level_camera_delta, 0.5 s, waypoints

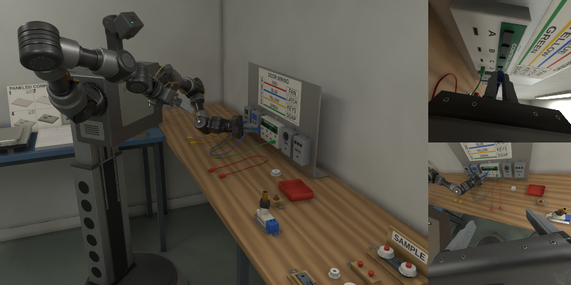R -133 358 1335, 53 61 59, 72 5 -69, 110. L 196 612 1837, 94 -2 -35, -5 -99 -9, 12. Base. Camera 1568, -1 35 94, 100 2 0

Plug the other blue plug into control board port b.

R500500500 L517550521490491506488 B500500500
